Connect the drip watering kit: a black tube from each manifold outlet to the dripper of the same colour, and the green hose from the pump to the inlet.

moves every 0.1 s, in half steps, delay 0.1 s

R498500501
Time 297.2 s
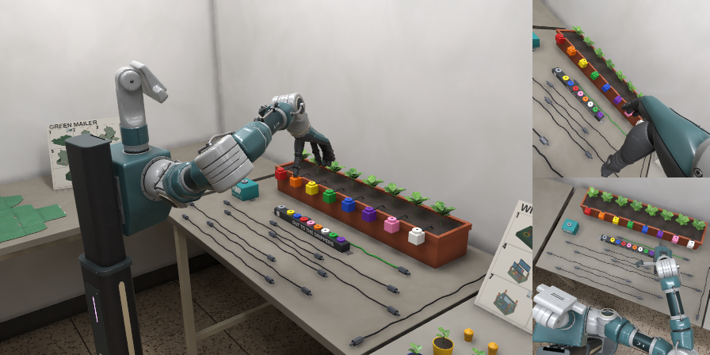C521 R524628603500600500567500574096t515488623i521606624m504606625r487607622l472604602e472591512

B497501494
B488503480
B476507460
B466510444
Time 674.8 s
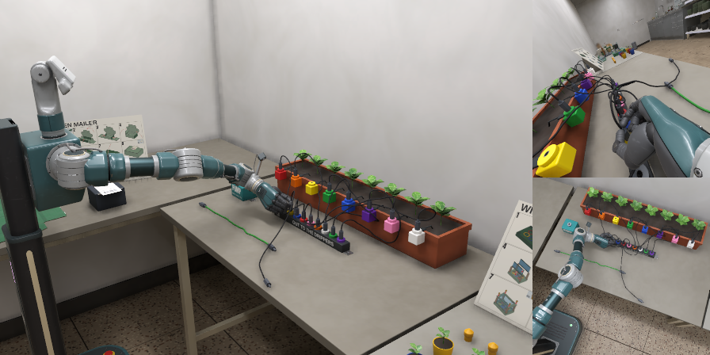C521 R516693688586550505506500400000t519536605i519556606m506543574r490540566l479539559e428639651

R493542507i499503503
Rt499502499i500499501m500500498r500500498
Rt499506497i500495499m500500497r500500497l500500497
Rt499510495i501491498m500500497l501500497
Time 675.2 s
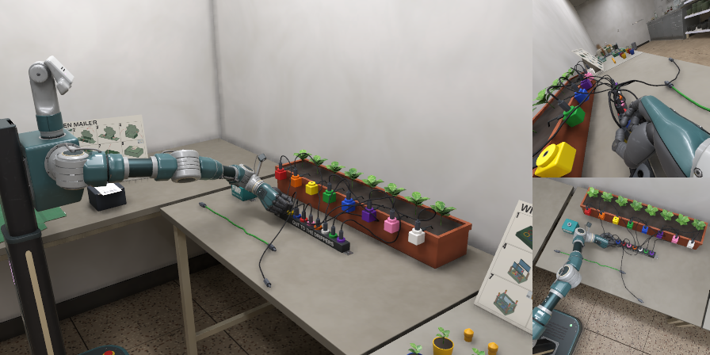C521 R516694688587549505506500400000t520537605i519557605m506543574r490540566l479539559e427641653

Rt499510495i501491498m500500497r500500497
R495528506t499511495i501490498m500500497r500500497l501501498
R493518505t499510495m500500497r500500497l501501498
R494508502i501491497m500500497r500500497l500500498
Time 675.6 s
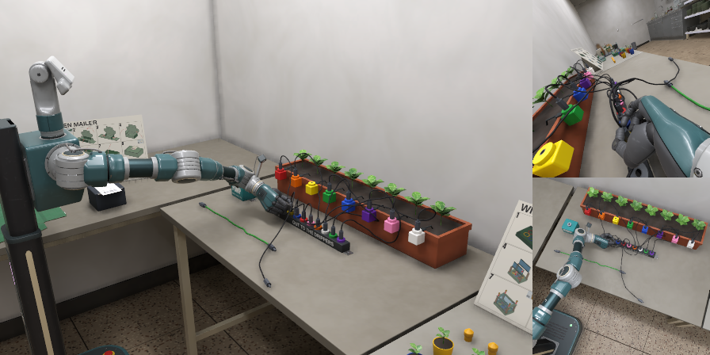C521 R516695688587550505506500400000t520539604i520556604m506544570r490540562l479539556e427642653

R494500502t499509496i501492498m500500497r500500497l500500498
R494494502t499507497i501493498m500500497l500500498
R493494500t499505498i500494499m500500497r500501497l500501498
Rt500503499i501495499m500500497l500501498
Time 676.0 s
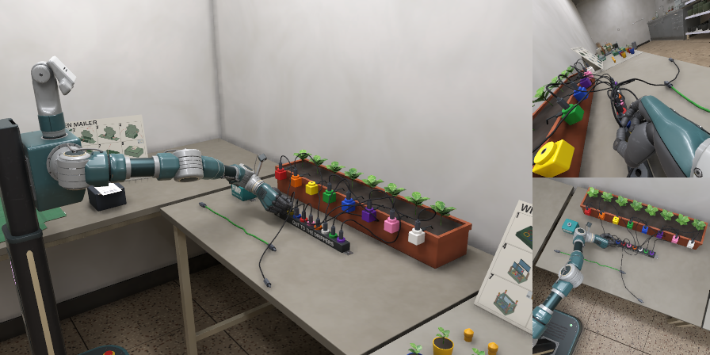C521 R516694688586551506507500400000t518540605i519556606m506544566r490540559l479540553e428639651

Rt500502499i501496499m500501498
Rt500502499i500497499r499501499l500501499
Rt500502499m500501500r499501500l500501500
R496498501t500499500i500500499m500500502r500501501l500500501
Rt499493501i499507500m500500506r500500504l500499503
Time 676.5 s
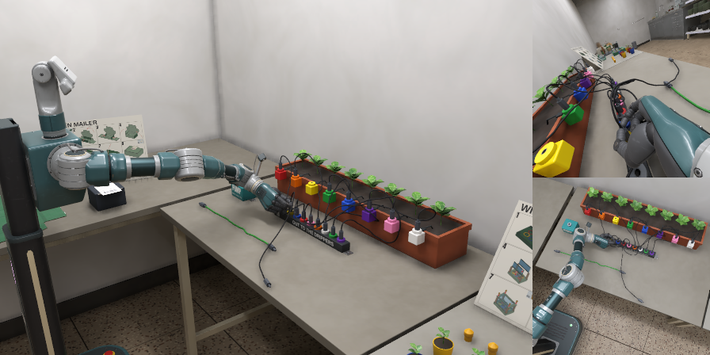C521 R515694688586551506507500400000t518539606i519556608m507545564r490541557l478542551e429639650

R496500501t499488501i498512500m500499508r500499508l500499505
R497500500t499488500i498512500m500499505l500499504
Rt500491500i499507500m500500505
Rt500496500r500500502l500500502
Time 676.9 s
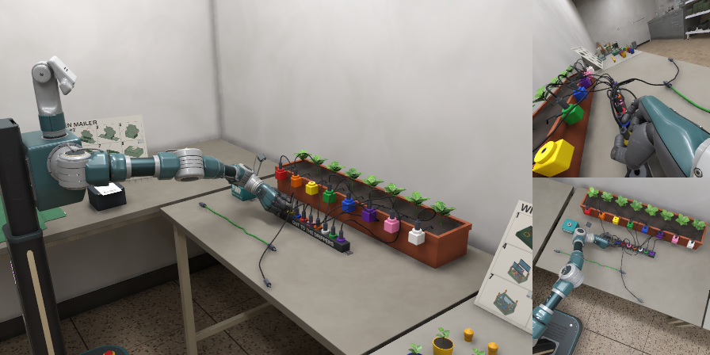C521 R515694688586551506507500400013t517527606i517568608m507543571r490540564l478540556e428639650

R488486496m500500503
R474472491
R466456475498498501500l501500501
R460452457499494506500
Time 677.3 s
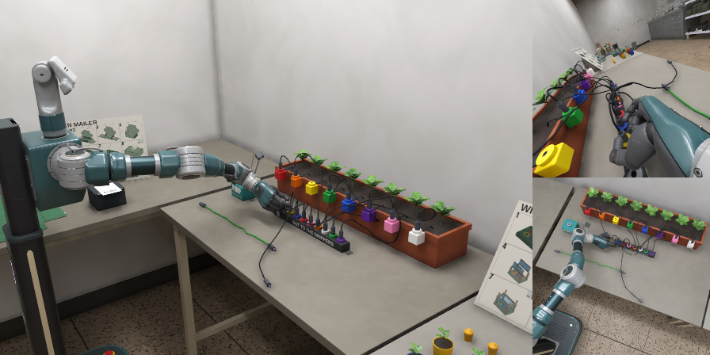C521 R512691687586551506507500400016t517525606i517569608m507543574r490540566l478540558e430636648

R464458435499484516500
R471468420497472527500l500499501
R480480416491464533500
R488490420488462535500
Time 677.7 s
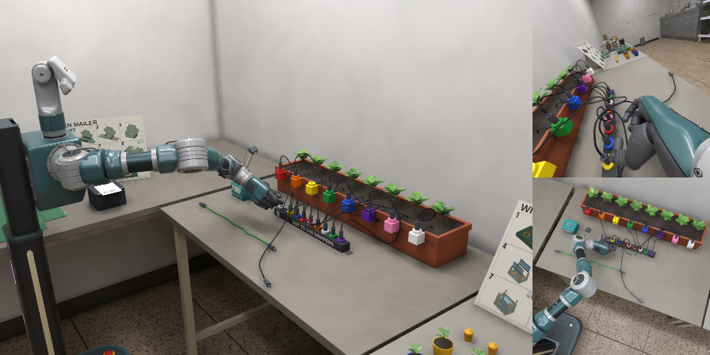C521 R505684674577562516521500402016t517525606i517569608m507543574r490540566l479540559e435624627

R493498427486462536500
R495500427485462535500
R497500426481462533500
R499502425480462531500
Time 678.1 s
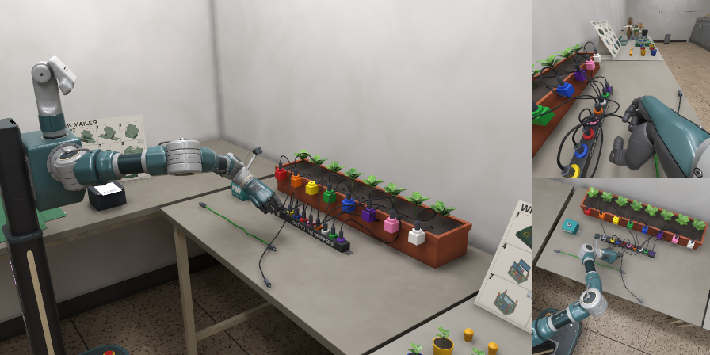C521 R503685659553580527546500411016t517525606i517569608m507543574r490540566l478539559e434617603

R497502426477462531500e477508416
R495502427476462529500e477512426
R495502427475462527500e477510436
R495502427473462524500e478500447
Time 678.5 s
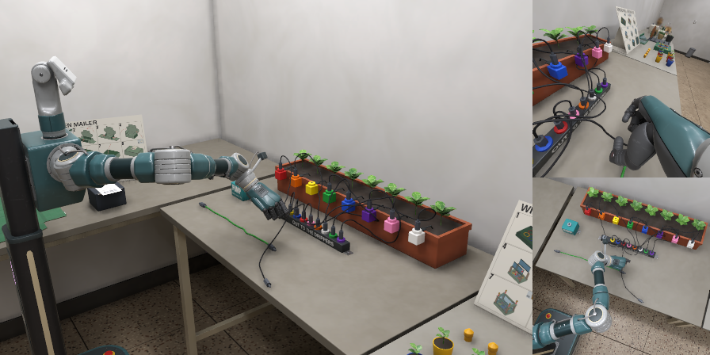C521 R501686644527593525567500426016t517525606i517569608m507543574r490540566l478539559e429617586

R493502427470462524500e479506453
R491504428469462522500e480512458
R491504428467462519500e481518459
R491504428465462517500e480510465
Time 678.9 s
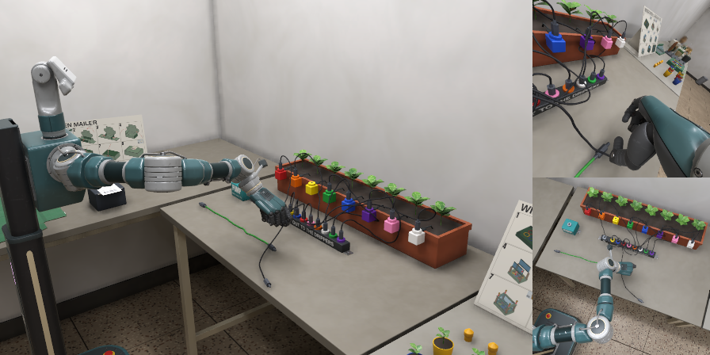C521 R499687629506599510584500446016t517525606i517569608m507543574r490540566l478539559e425618575

R488504428464462515500
R487504429465462513500
R485502430464462511500e479520463
R485504430464462508500
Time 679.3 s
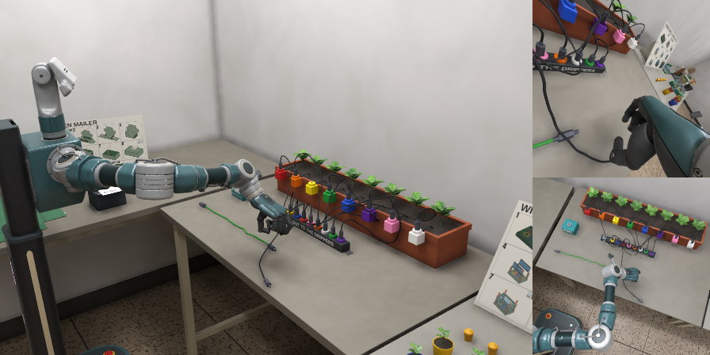C521 R497688614496599486596500471016t517525606i517569608m507543574r490540566l478539559e420620568

R484506428462462505500
R484508428462462502500
R483510431463462499500
R484516433463462499500
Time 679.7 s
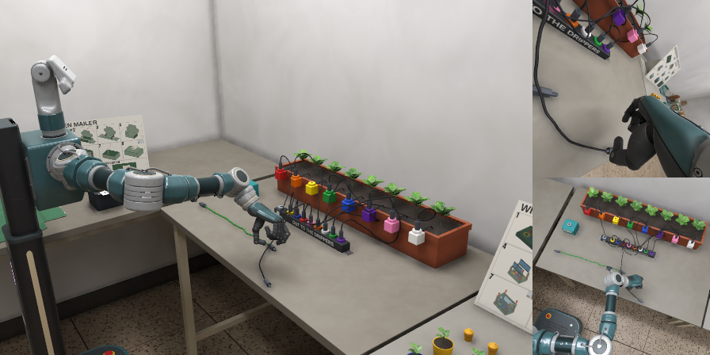C521 R494689598499592461600499497016t517525606i517569608m507543574r490540566l478539559e414623560

R484522435463462496500
R485526440465464493500
R487532450471470494500
R488538462478478493500
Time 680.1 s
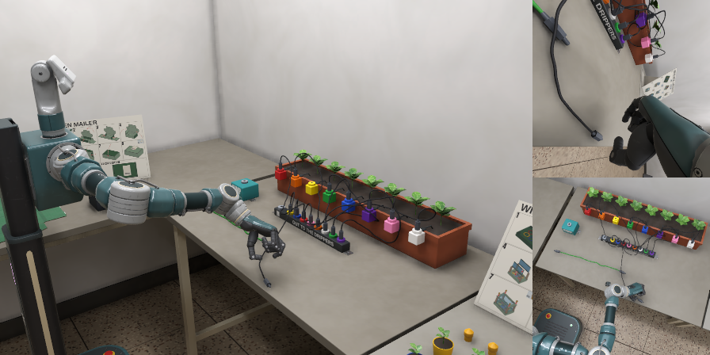C521 R492694585514579441597499523016t517525606i517569608m507543574r490540566l478539559e406628552

R493536476488488496500
R494532487
R498518497
hold
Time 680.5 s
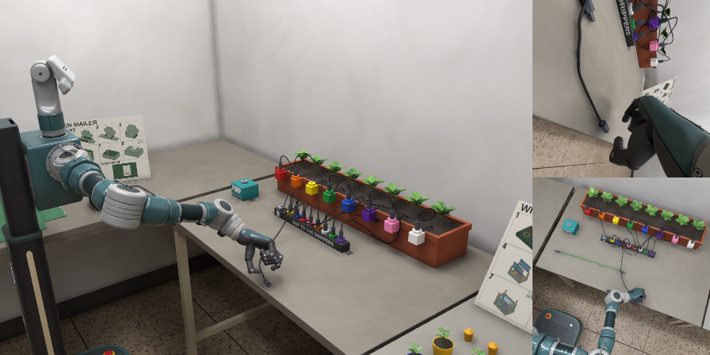C521 R491701580520574436595500530016t517525606i517569608m507543574r490540566l478539559e404629550

hold
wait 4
R498496501
hold
hold
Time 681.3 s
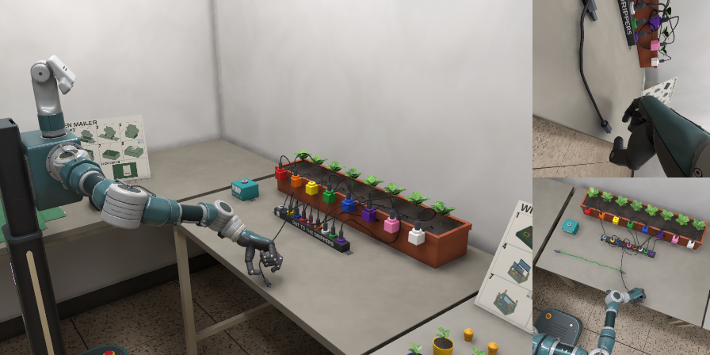C521 R491701580520575436595500530016t517525606i517569608m507543574r490540566l478539559e404629550

hold
R497508500500496500500
R497516500498494501500
R499526498498494501500
R500530500498494501500e507506507
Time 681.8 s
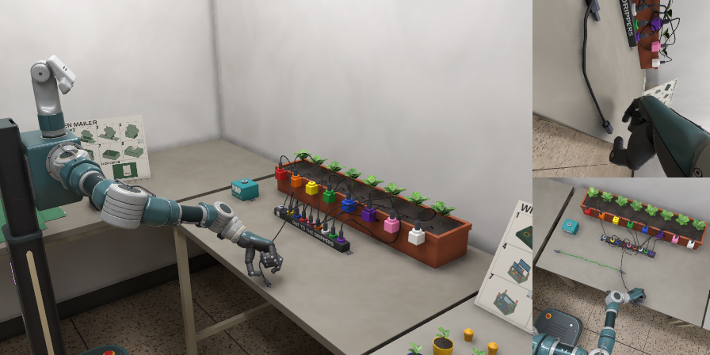C521 R491703580521574437595500532016t517525606i517569608m507543574r490540566l478539559e404629550

R498530501498494501500e506508505
R498524501
R498516501500498500500
R497512500
